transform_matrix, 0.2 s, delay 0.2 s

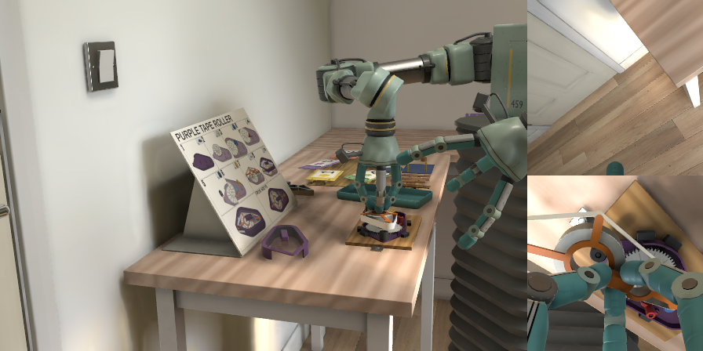R 419 -67 84, 0 -2 -100, -41 -91 2, 9, tips 0 -12 145, 12 7 146, -11 6 146. L 505 280 203, 57 -52 -64, -72 -69 -8, 142, tips 0 82 147, 71 -41 147, -71 -41 147. Base. Camera 1013 1015 441, -30 -93 -23, -95 31 -4
right matrix: 0.911 -0.412 0.001 0.419 -0.411 -0.911 -0.018 -0.067 0.008 0.016 -1.000 0.084; gripper: 0.009; thumb: 0.000 -0.012 0.145; index: 0.012 0.007 0.146; middle: -0.011 0.006 0.146
left matrix: 0.395 -0.722 0.567 0.505 -0.509 -0.686 -0.520 0.280 0.765 -0.083 -0.639 0.203; gripper: 0.142; thumb: 0.000 0.082 0.147; index: 0.071 -0.041 0.147; middle: -0.071 -0.041 0.147
base: 0.000 0.000 0.000

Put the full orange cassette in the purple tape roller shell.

right matrix: 0.769 -0.640 -0.006 0.368 -0.639 -0.768 -0.032 -0.123 0.016 0.028 -0.999 0.073; gripper: 0.000; thumb: 0.000 -0.001 0.140; index: -0.005 -0.002 0.136; middle: 0.005 -0.002 0.136
left matrix: 0.395 -0.722 0.568 0.505 -0.510 -0.687 -0.518 0.280 0.764 -0.085 -0.639 0.203
